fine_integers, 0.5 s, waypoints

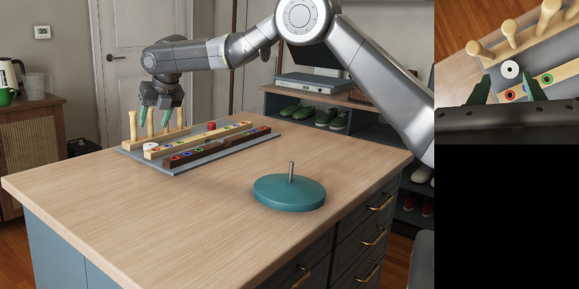R 856 -97 96, 41 -13 -90, -56 -82 -13, 54. Base. Camera 205 718 397, 45 -83 -33, -87 -49 3
85561,-9666,9578,-29124,9446,-7016,5448,0,0,0

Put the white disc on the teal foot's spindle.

87876,-10602,8294,-30725,6160,-8270,5448,0,0,0
